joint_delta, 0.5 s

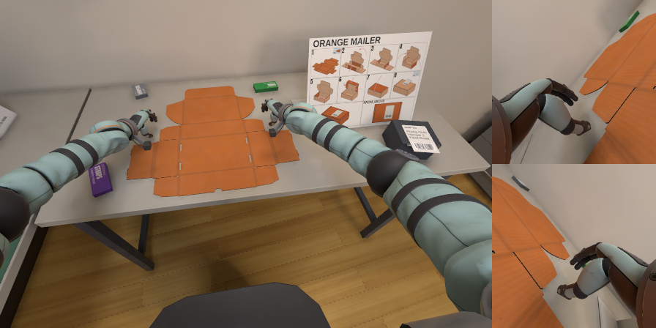R joints 57 30 -52 47 40 -17 32, 719 -188 37, 41 11 -91, 87 24 42, 44, tips 13 11 104, 18 68 105, 4 68 105. L joints 60 37 -65 49 37 -12 46, 716 220 39, 41 -11 -90, -87 23 -43, 43, tips 13 -11 104, 18 -68 105, 4 -67 105. Torso joints 287. Base. Head -8 49. Camera 114 -11 586, 59 -10 -80, -15 -99 1

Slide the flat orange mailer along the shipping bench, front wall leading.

R510484469449524544473501t500500500i500501500m500500500 L507473478446506538485501t500500500i500500500m500500500 B500500500
